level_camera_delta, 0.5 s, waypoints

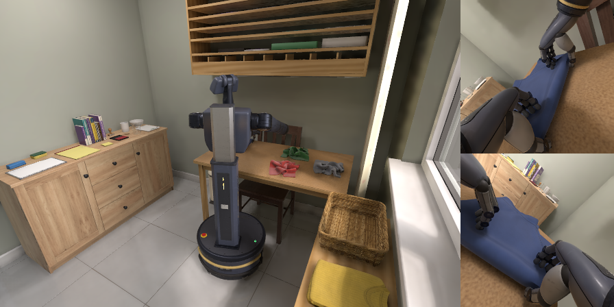R 152 726 2036, -20 98 8, -91 -22 36, 46, tips 15 14 124, 21 75 126, 4 75 125, -12 75 122, -27 79 109. L 88 725 1874, -8 98 19, 37 20 -91, 55, tips 15 -7 124, 21 -77 125, 4 -77 125, -12 -77 121, -27 -84 111. Base. Camera 788, -1 39 92, 100 3 0

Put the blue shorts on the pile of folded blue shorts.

R492503504503500509483t500507500i500488500m500490500r500490500l500492500 L496504509509500504483t501492500i500510500m500510500r500510500l499493498 B500500500
